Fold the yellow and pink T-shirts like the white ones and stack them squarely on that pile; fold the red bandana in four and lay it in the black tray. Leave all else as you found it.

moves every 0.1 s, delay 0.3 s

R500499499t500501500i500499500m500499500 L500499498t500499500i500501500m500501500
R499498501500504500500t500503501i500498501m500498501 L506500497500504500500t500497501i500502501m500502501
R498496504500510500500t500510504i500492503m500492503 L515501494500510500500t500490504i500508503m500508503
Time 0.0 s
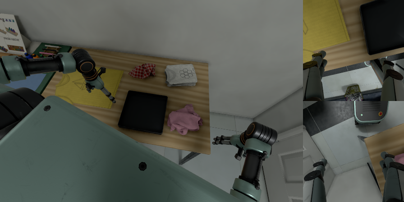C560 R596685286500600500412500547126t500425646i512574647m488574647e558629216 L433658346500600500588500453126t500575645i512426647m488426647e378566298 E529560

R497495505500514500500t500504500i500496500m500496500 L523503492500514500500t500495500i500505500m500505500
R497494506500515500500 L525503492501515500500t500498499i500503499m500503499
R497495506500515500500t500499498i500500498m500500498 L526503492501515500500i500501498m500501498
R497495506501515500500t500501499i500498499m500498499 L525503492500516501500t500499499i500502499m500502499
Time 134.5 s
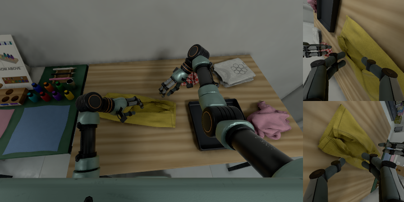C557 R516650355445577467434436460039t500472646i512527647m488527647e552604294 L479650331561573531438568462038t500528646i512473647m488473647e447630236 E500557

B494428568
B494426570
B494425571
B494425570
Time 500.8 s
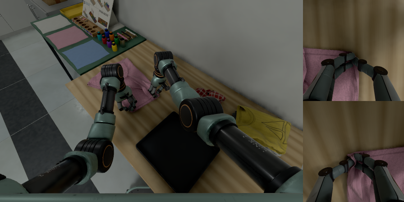C554 R504660374490599498418491443000t500493642i512508644m488508644e532590299 L469660348519597488421508439000t500505642i512496644m488494644e453617277 E500554

R501501498m500483492 Lm500516492
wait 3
R501498498499501502500 L500497498502499496500
R502495498498503503500 L500494497504497492500
R502492498498503504500 L499493497505496490500
R502491498498503504500 L499492497505497490500
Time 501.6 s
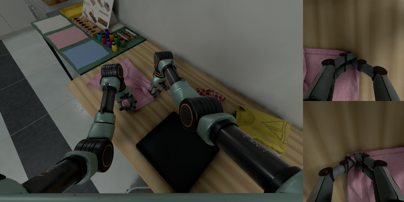C554 R504660374490599498419491443000t500493642i512508645m488508645e532590300 L469660348519597488421508439000t500505642i512496644m488494644e453616277 E500554

R503491497497503503500 L499492496505497490500
R503491498497503503500 L499493496505497490500
R503491497496503504500 L500493496505497489500
R503492497496503504500 L500493496505497489500
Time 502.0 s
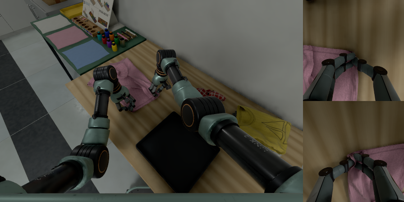C554 R504658374485599496417485446000t500493642i512507645m488508645e534590299 L469658348532595495426521436000t500505642i512496644m488494644e449620273 E500554

R503492497497503504500 L500493496505497490500
R503492495497502504500 L500493496505498490500
R503492495496502504500 L501494495505498490500
R503492496496502503500 L501494495505498490500
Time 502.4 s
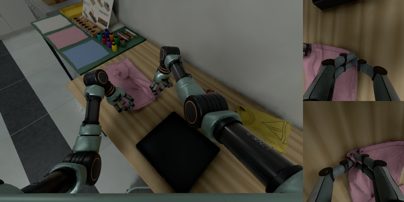C554 R505655373480598491416478451000t500493642i512507645m488508645e536588301 L469655347546589503433537435000t500505642i512496644m488494644e443623267 E500554

R504492496496502503500 L501493495504498490500
R504493495496502504500 L501493495504499490500
R505493495496502504500 L502493495504499490500
R504493495496502504500 L501495495504499491500
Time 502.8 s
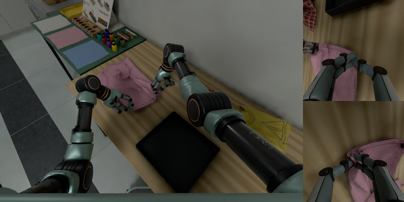C554 R506652372475596487415472455000t500493642i512507645m488508645e538588302 L469653346556582511440549436000t500504642i512496644m488494644e437626262 E500554

R503495496 L501496496502499494500
hold
L501498499500500499500
hold
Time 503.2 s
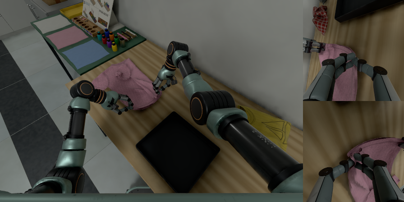C554 R507650371469593482416464459000t500493642i512507645m488508645e541587303 L470650344567572517450561439000t500504642i512497644m488494645e431627257 E500554

R500498498
hold
hold
hold
hold
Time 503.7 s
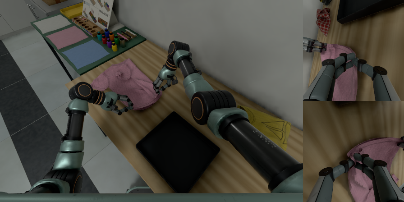C554 R508649371468593481416463460000t500493642i512507645m488508645e541587303 L470649343569570517452563439000t500504642i512497644m488494645e430628256 E500554

hold
L501499499
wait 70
R503495497497505503500 L501496497499498497500
R505492495493510506500 L502492495498497494500
R506490494491513507500 L503490493498496493500
R505490493491512507500 L503490493498496493500
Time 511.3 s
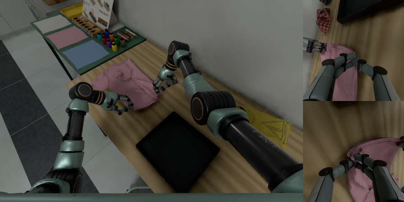C554 R507649370468593481416463460000t500493642i512507645m488508645e541588303 L470649343570570517452563439000t500504642i512497644m488494644e430628256 E500554

R505490493491512507500t500519489 L503490494497496492500
R505490493492511507500 L502491494497497492500
R505491494491510507500 L502491494497497493500
R505491494491510507500t500519489 L503491494497497493500
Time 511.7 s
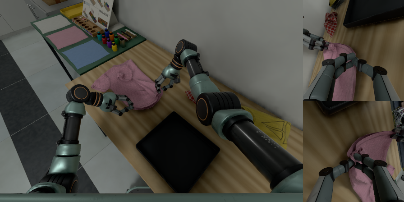C554 R509646369457587477415452478000t500494642i512507645m488508645e545589303 L471646341574564519461565435000t500504642i512497644m488494644e428628253 E500554

R506491494491510507500 L503491494497497492500m500516492
R505491493491510507500 L503491493497496492500
R505491493491509507500 L503491493497496493500
R505491493491509506500 L503491493496497493500
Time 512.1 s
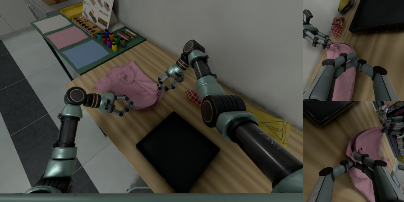C554 R511642367444578474419442501000t500494642i512507645m488508645e550591303 L473642339581556520472565429000t500504642i512497644m488494644e425628250 E500554

R505491493490508506500 L503492494496497492500
R505491493490508506500 L503492494496497492500
R505491493490508507500 L504491494496497492500
R505492493491507507500 L504491493496497492500
